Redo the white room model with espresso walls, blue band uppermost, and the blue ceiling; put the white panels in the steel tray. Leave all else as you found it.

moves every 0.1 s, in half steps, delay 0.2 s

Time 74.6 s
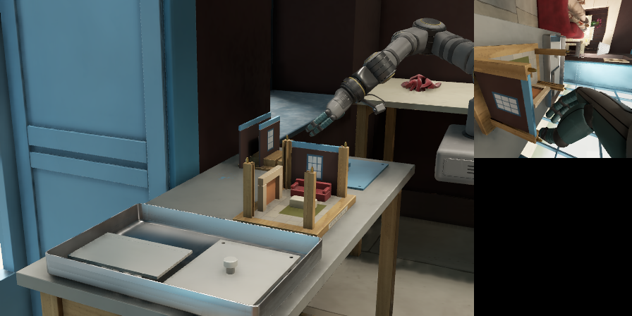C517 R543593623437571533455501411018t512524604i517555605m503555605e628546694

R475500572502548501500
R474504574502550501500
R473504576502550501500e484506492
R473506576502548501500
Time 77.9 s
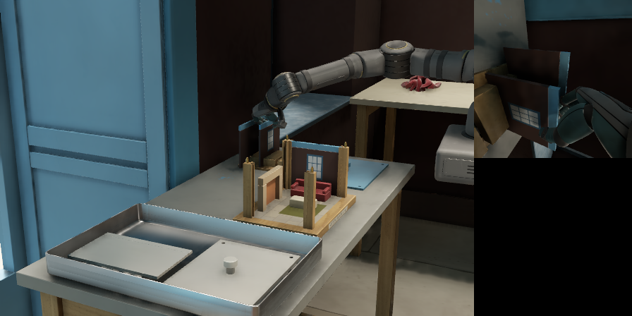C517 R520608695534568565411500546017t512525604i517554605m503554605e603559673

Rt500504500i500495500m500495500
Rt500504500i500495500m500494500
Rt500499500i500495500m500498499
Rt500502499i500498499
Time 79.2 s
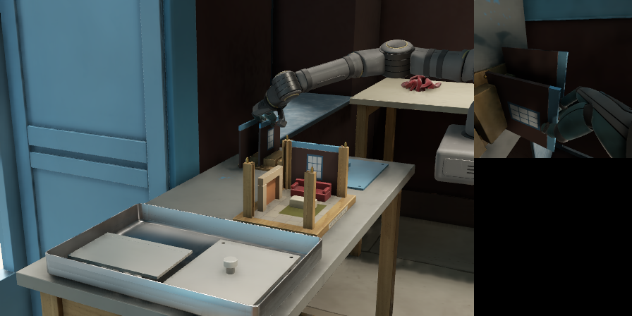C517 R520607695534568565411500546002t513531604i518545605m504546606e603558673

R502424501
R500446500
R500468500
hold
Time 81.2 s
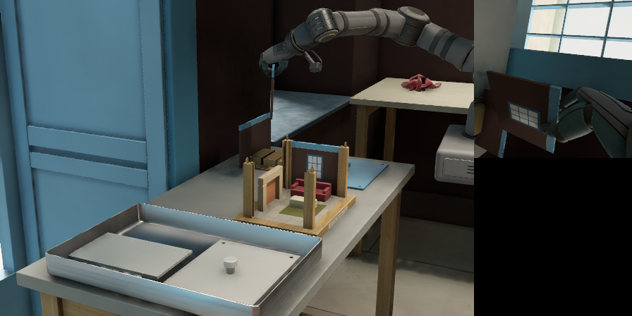C517 R520565660497566575400497498002t513531604i517545605m504545606e610537674

R506498366503452504500e485500480
R506500366503452504500e483502476
R505500367502452501500e482504474
R505502367502450501500e481504471
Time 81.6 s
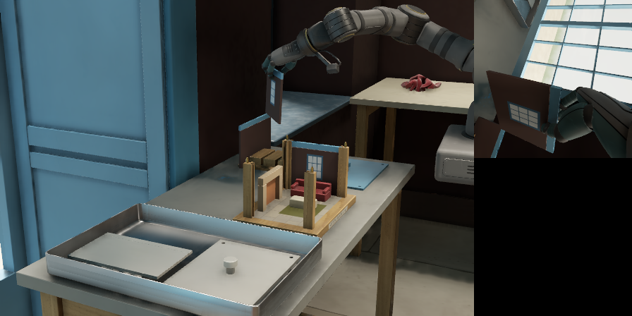C517 R519563638476565572404496471002t513531604i517545605m504545606e608536671

R505500367502450501500e480506468
R505500367503450504500e479508466
R504500369503452504500e476510462
R504500369503452504500e476510458
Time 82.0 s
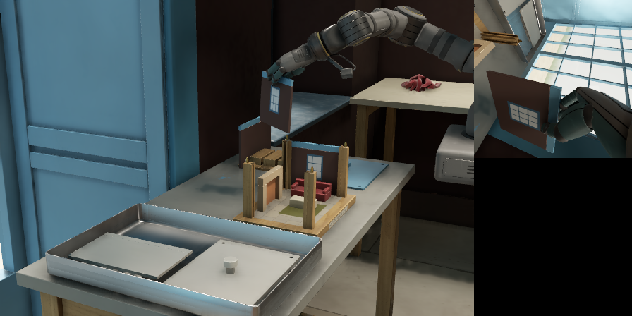C517 R520564616456564564416496446002t513531604i517545605m504545606e605537667

R504500369501452503500e477512456
R504500369501452503500e478514454
R505500374501452503500e478514452
R503508391501458503500e480518457
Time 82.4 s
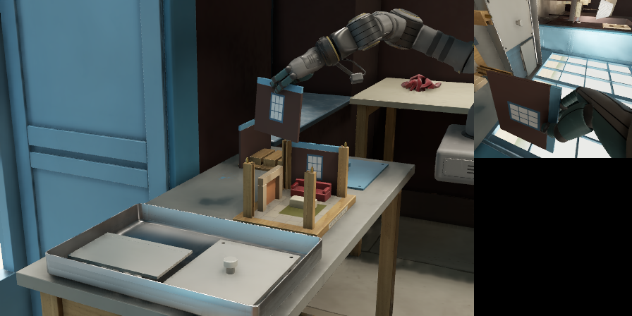C517 R519564596442562553431496428002t513531604i517545605m504545606e601538660

R504516413502464501500
R502528444502476501500
R501536470
R502530487
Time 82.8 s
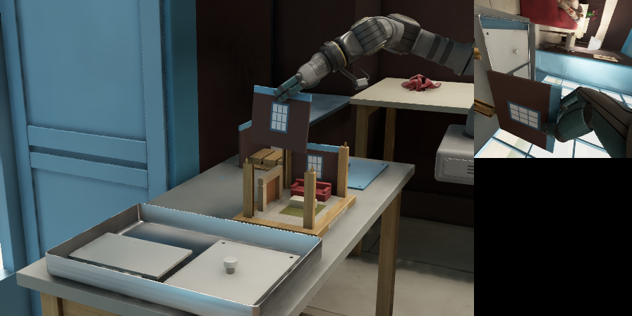C517 R520565574429561535453496412002t513531604i517546605m504545606e598541652

R502518496
hold
R501500503
hold
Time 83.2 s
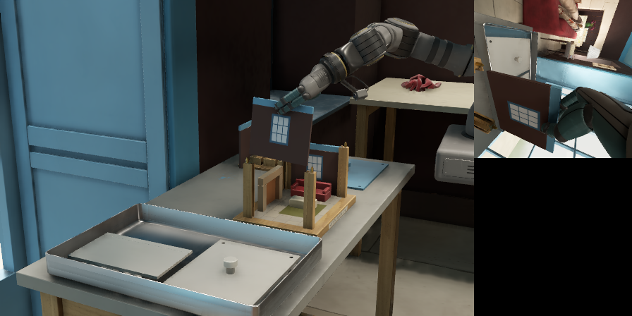C517 R520570570427560532458497409002t513531604i517546605m504545606e597543651

hold
hold
hold
hold
R500498504
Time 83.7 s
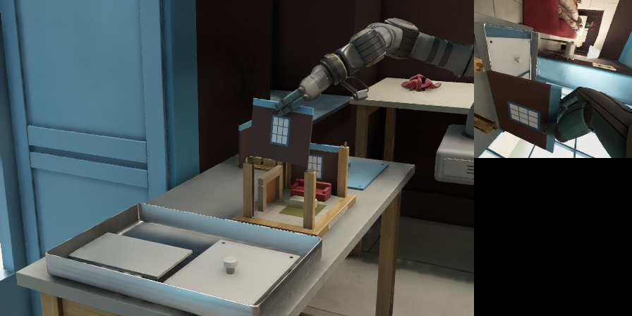C517 R520570570427560532458497409002t513531604i517546605m504545606e597543651

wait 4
R502502501502500501500
R502506501505498503500
R503512499
R502514501505498503500
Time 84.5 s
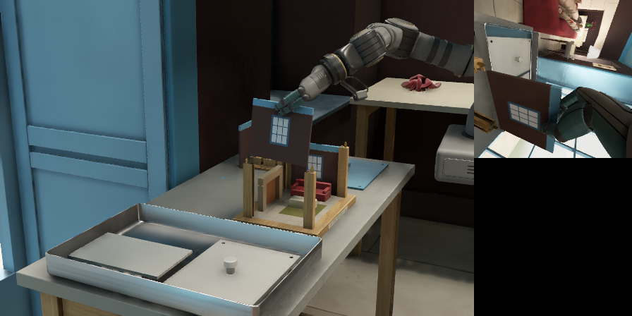C517 R519571570427560532458497409002t513531604i517546605m504545606e597543651

R502514501
R501514503
R502512501
R505508498
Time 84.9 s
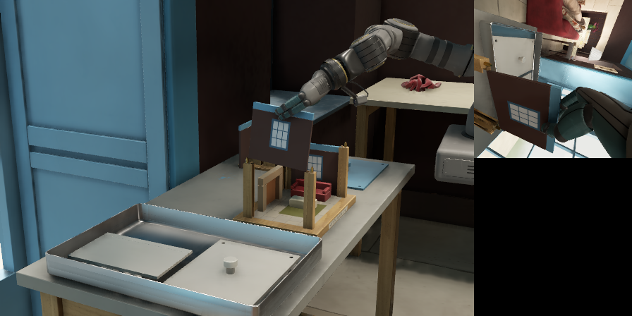C517 R520573570425558533459499409002t513531604i517546605m504545606e596543650

R510506498
R510506498
R506508501499500497500
R502512501e496510498
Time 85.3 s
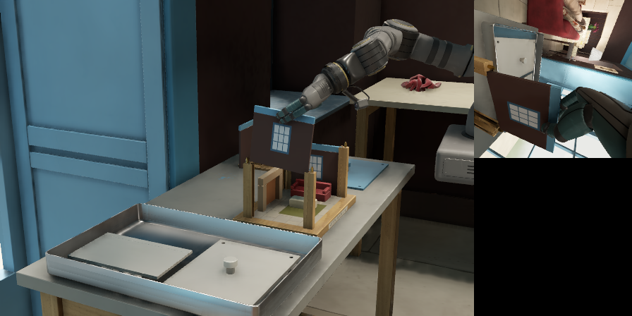C517 R520575569425558533459499409002t513531604i517545605m504545606e596544650

R499512502e496514500
R498512504497500496500
R496512505497500496500
R495512506498500495500
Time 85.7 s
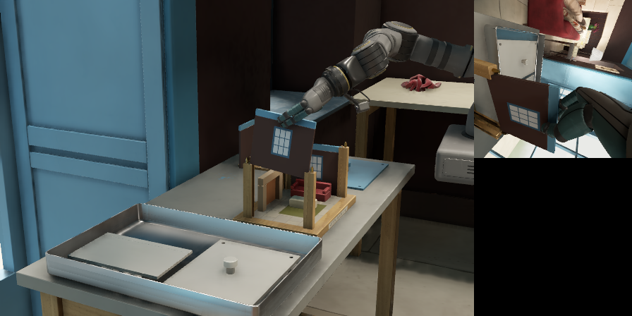C517 R521577569426559533459499409002t513531604i517546605m504545606e596545650

R495512506498500495500
R495510506496500494500
R495510506
hold
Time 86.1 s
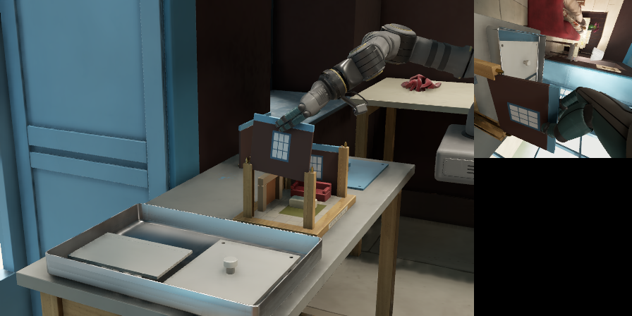C517 R520579569428561532459499409002t513531604i517546605m504545606e596546651

hold
R499500502
hold
hold
